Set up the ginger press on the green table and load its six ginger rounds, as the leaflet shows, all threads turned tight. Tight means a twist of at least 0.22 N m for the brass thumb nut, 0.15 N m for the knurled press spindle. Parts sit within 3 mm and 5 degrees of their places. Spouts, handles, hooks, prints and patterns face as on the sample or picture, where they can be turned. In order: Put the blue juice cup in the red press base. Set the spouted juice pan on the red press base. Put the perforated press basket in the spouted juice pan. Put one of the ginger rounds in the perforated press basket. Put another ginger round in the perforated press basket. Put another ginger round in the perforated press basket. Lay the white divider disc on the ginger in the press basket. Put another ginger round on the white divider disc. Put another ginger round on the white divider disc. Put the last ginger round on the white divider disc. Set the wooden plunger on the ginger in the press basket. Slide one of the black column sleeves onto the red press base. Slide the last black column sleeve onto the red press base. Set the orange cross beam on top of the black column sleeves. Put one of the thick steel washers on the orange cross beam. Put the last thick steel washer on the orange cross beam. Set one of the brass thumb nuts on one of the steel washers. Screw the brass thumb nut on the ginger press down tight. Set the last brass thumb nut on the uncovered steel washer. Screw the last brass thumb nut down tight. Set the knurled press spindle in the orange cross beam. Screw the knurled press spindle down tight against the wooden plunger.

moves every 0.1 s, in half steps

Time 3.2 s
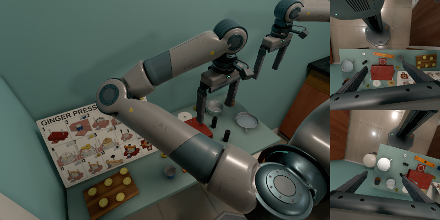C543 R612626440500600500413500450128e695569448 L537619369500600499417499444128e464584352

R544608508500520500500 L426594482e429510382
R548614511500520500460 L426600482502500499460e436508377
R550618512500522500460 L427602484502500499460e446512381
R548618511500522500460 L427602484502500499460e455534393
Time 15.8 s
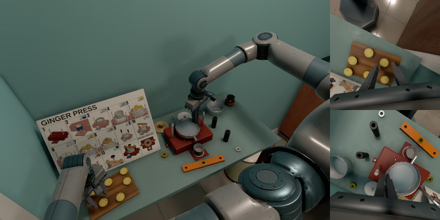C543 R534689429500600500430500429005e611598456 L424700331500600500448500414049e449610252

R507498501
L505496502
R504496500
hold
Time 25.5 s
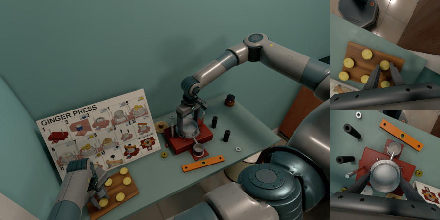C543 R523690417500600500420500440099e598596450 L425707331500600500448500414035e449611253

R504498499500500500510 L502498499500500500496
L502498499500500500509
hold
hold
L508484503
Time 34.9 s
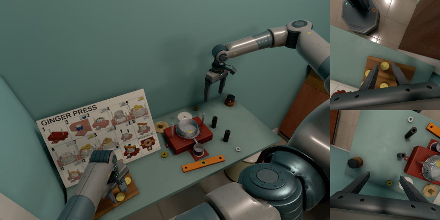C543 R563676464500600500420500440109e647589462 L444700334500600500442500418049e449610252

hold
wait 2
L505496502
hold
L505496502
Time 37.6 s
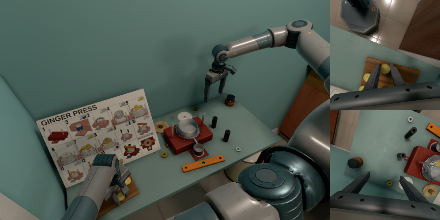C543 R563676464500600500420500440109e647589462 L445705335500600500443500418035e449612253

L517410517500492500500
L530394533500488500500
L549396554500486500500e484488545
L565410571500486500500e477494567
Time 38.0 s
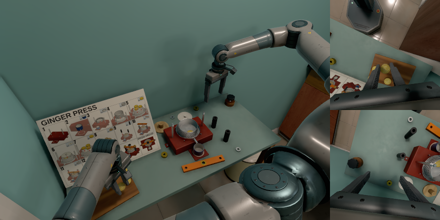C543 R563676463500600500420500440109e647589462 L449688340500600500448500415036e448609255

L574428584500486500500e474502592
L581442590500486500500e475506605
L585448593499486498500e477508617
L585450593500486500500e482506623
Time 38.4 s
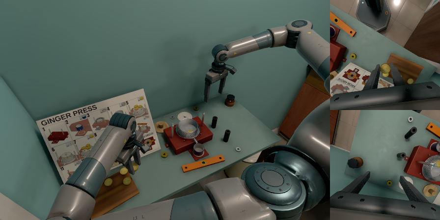C543 R563676464500600500420500440109e647589462 L463677356500600500456500410036e444609272

L585452593500486500500e488500632
L587452594500486500500
L587454594500486500500
L588456596500486500500
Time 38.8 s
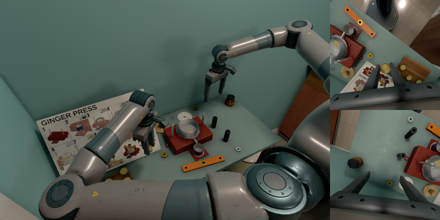C543 R563676464500600500420500440109e647589462 L478669373500600500464500407036e443609296

L586462597502486499500
L586466597502486499500
L589472598502488499500
L589480598502488499500
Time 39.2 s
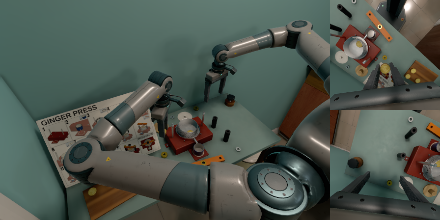C543 R564676464500600500420500440109e647589462 L494663390500600500472500404036e447607321

L589494598502486499500
L587510599502486499500e554500619
L583530594502486499500e559512610
L574546584502486499500
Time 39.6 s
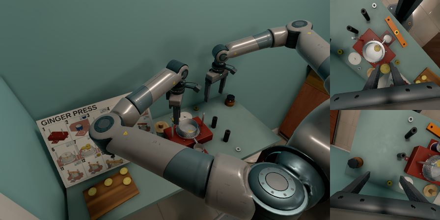C543 R564676464500600500420500440109e647589462 L510664408500600499481499402036e457607343

L559562563502486499500
L540570540503486501500
L521566520503490501500
L509554507502494499500
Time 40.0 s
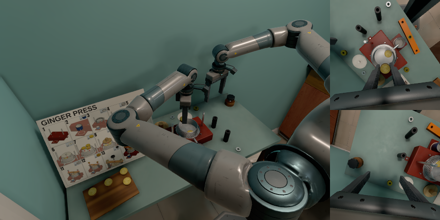C543 R564677464500600500420500440109e647589462 L518675418500600500489500401036e464614352

L503534501
L499518498500498500500
hold
hold
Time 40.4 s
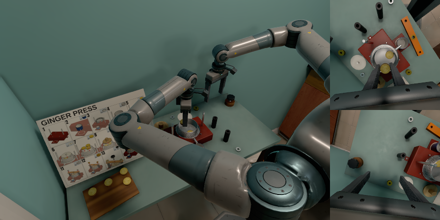C543 R564677464500600500420500440109e647589462 L519680418500600500491500400036e465617353

L501498497
hold
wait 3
L498498494
hold
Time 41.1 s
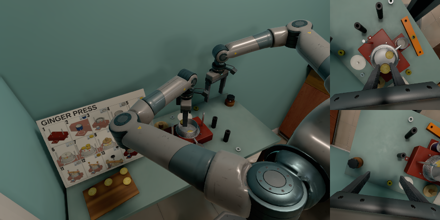C543 R564677464500600500420500440109e647589462 L518680418500600500491500400036e465617352

hold
hold
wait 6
L499506498
L499518498
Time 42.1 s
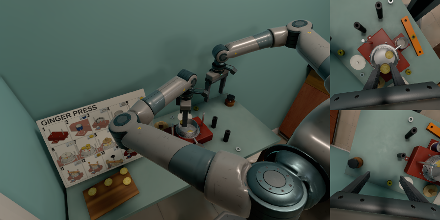C543 R564677464500600500420500440109e647589462 L518681418500600500491500400036e465617352

L499548496
L499570496
L499566496
L499546498
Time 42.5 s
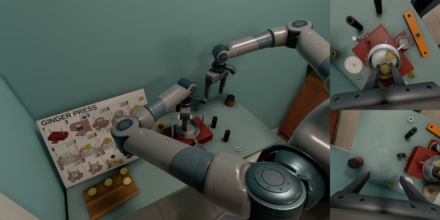C543 R564677464500600500420500440109e647589462 L518692418500600500491500400036e466623351

L501522497
L501510497
hold
L499500498500500500510
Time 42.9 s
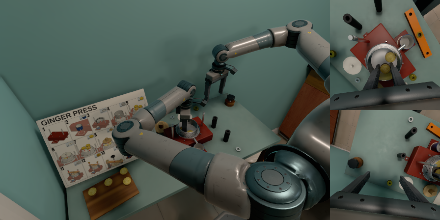C543 R564677464500600500420500440109e647589462 L518694418500600500491500400037e466625351

L499498498500500500504
L501498497
hold
L501494497
L501472497
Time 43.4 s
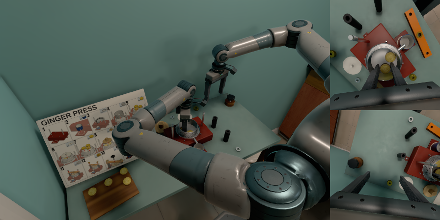C543 R564677464500600500420500440109e647589462 L518694418500600500491500400040e466625351

L501442497
L499410496
L492390490
L474386478
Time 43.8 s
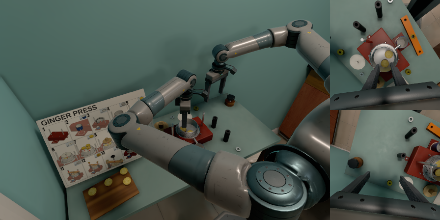C543 R564677464500600500420500440109e647589462 L517678417500600500491500400040e464617351

L453396463
L426424443
L408452431500500500509
L398478422
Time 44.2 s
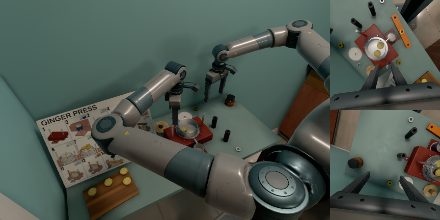C543 R564677464500600500420500440109e647589462 L504665408500600500491500400049e456609341

L396492423
L396500423
L398504422
L398510422
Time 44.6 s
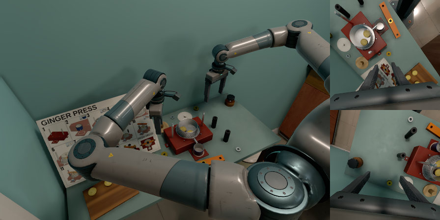C543 R564677464500600500420500440109e647589462 L484666394500600500491500400049e448608321

L399516424
L399524424
L399530426
L399536426
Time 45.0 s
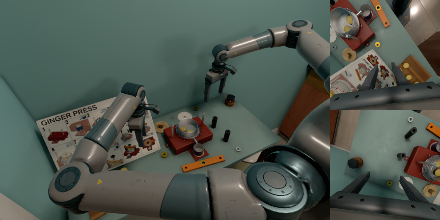C543 R564676464500600500420500440109e647589462 L466670381500600500491500400049e444610301

L402540427
L405546428e499504416
L408550431
L408554431
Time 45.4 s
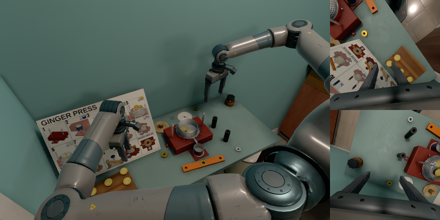C543 R563676463500600500420500440109e647589462 L448679369500600500491500400049e443611285

L409556433
L411554434
L417552436
L428552445
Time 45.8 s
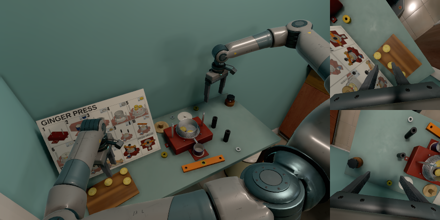C543 R563676463500600500420500440109e647589462 L431689357500600500491500400049e444612274

L444550458
L466548473
L481542486
L493528494
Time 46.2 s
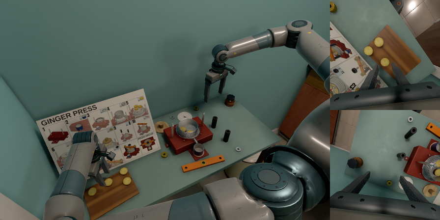C543 R563676464500600500420500440109e647589462 L425698353500600500491500400049e445615271

L499514498
hold
hold
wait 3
L505498502
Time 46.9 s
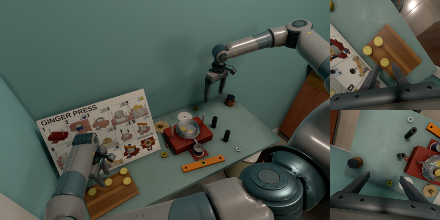C543 R563676463500600500420500440109e647589462 L424700353500600500491500400049e445615271

L507496501
L507496501
L504496500
hold
hold
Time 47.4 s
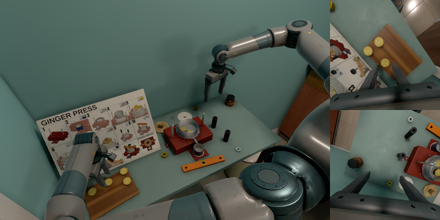C543 R563676463500600500420500440109e647589462 L425700353500600500491500400049e445615271

L504512499
L503528497
L503534497
L503530497
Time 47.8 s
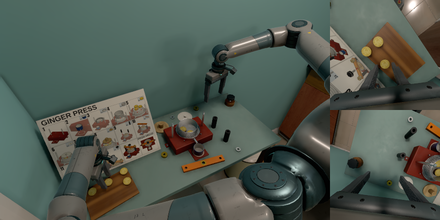C543 R563676464500600500420500440109e647589462 L425704353500600500491500400049e445617272

L504520499
L504510499
hold
L502498499
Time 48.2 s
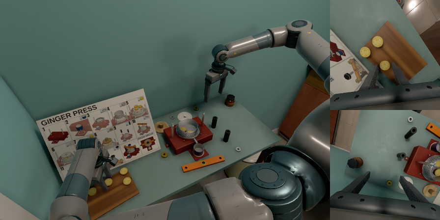C543 R563676463500600500420500440109e647589462 L425707353500600500491500400049e445618272

L502498499500500500486
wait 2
L502498499500500500497
hold
L502498499500500500496
L504498499500500500508
hold
L504492499
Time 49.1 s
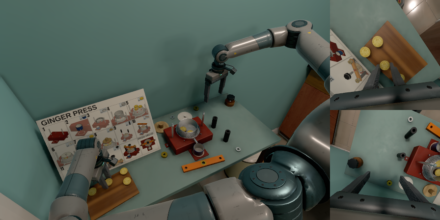C543 R563676464500600500420500440109e647589462 L425707353500600500491500400035e445618272

L504470500500496500500
L511444506500490500500
L532422520500484500500e494474511
L555414536500478500500
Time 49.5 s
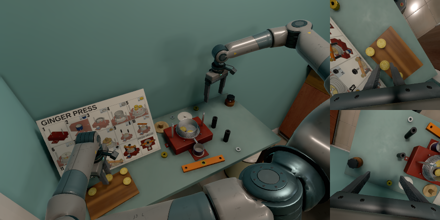C543 R563676463500600500420500440109e647589462 L428697355500600500498500400036e445615272

L579422553500476500500
L593436562500474500500
L599446566500474500500
L600448568499474498500
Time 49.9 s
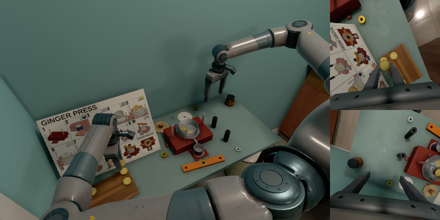C543 R563676464500600500420500440109e647589462 L444686365499600500514500401036e444613279

L600448568499474498500
L600450568499474498500
L602450567500474500500e499492591
L603450569500474500500e503490594
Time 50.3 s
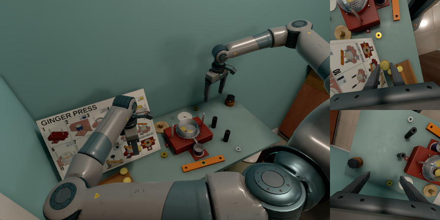C543 R563676464500600500420500440109e647589462 L462677378500600500530500405036e443613293

L603452569500474500500e507490598
L603454569500474500500e512492605
L603456569502474499500
L603458569502474499500
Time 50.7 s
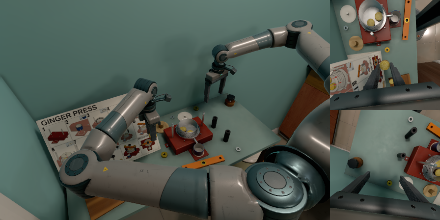C543 R564677464500600500420500440109e647589462 L480669390500600500545500411036e445611311

L603462571502474499500
L605468570500474500500
L605474570499474498500
L605482570500474500500
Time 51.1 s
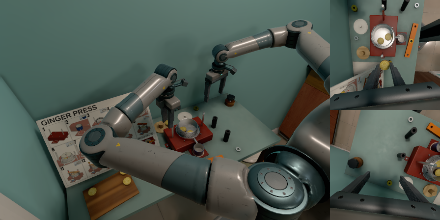C543 R564676464500600500420500440109e647589462 L499664403500600500559500419036e451609331

L606494572502474499500
L606508572502476499500
L600524568502474499500
L590540559502474499500
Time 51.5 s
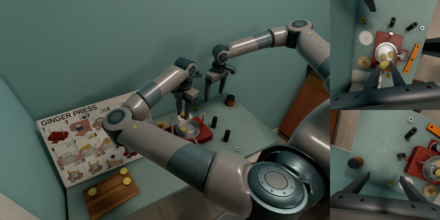C543 R564677464500600500420500440109e647589462 L518666416500600500571500430036e462610350

L569554544502474499500
L546564529502476499500
L525560514502480499500
L512550504502488499500
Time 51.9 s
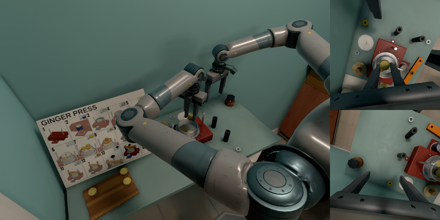C543 R564677464500600500420500440109e647589462 L526677422500600500581500441036e470617358

L504532499500494500500
L501516497
L499504498
hold
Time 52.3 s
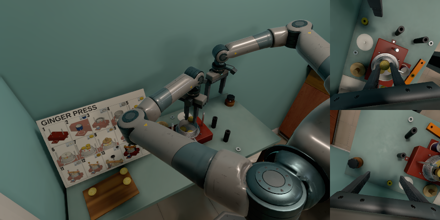C543 R564677464500600500420500440109e647589462 L526680422500600500582500442036e470620358

hold
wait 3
L498498494
hold
hold
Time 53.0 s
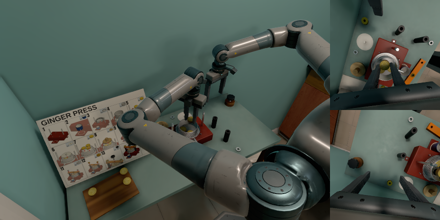C543 R564677464500600500420500440109e647589462 L526680421500600500581500442036e470620358

hold
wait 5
L499508498
L499520498
L499548498
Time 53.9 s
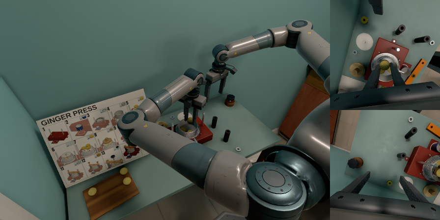C543 R564677464500600500420500440109e647589462 L526683422500600500581500442036e470621358

L501570497502500499500
L501568497
L501546497
L499522498
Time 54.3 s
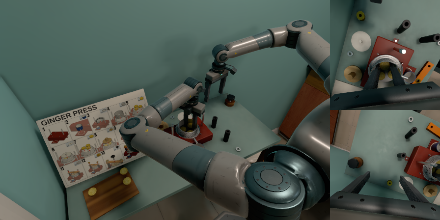C543 R564677464500600500420500440109e647589462 L526693422500600500581500442036e471627357

hold
hold
L499500498500500500510
L499500498500500500504
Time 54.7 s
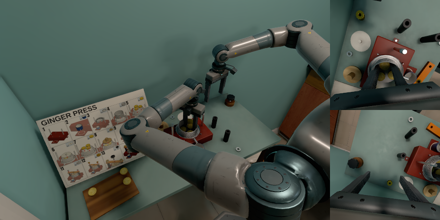C543 R564677464500600500420500440109e647589462 L526694422500600500581500442043e471628356

hold
L501498497
L500492496
L500470496
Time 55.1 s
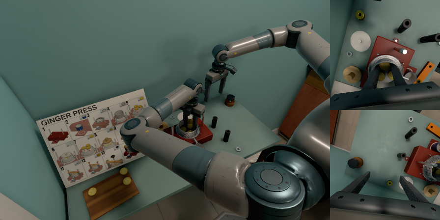C543 R564677464500600500420500440109e647589462 L526694422500600500581500442040e471628356

L499442496
L498410494
R497496497 L492390490
R483492494 L474386478
